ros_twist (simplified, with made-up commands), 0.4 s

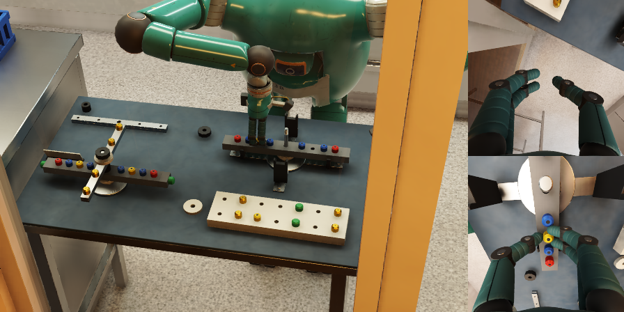R 387 -50 62, -1 -1 -100, 100 -2 -1, 8, tips 0 -13 144, 12 10 145, -12 15 145. L 555 296 151, 4 0 -100, -94 -34 -3, 19, tips 0 19 145, 12 -17 147, -12 -17 146. Base. Camera 1830 212 1303, -73 -17 -66, -19 98 -4

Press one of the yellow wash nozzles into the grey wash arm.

right_twist: {linear: {x: 0.089, y: 0.011, z: 0.054}, angular: {x: 0.00, y: 0.00, z: -0.01}}
right_gripper: {position: 0.014}
right_thumb: {thumb_x: 0.000, thumb_y: -0.008, thumb_z: 0.003}
right_index: {index_x: 0.000, index_y: 0.012, index_z: 0.003}
right_middle: {middle_x: 0.000, middle_y: 0.000, middle_z: 0.003}
left_twist: {linear: {x: 0.000, y: 0.000, z: 0.000}, angular: {x: 0.00, y: 0.00, z: 0.00}}
left_gripper: {position: 0.019}
left_thumb: {thumb_x: 0.000, thumb_y: 0.000, thumb_z: 0.000}
left_index: {index_x: 0.000, index_y: 0.000, index_z: 0.000}
left_middle: {middle_x: 0.000, middle_y: 0.000, middle_z: 0.000}
cmd_vel: {linear: {x: 0.000, y: 0.000}, angular: {z: 0.000}}
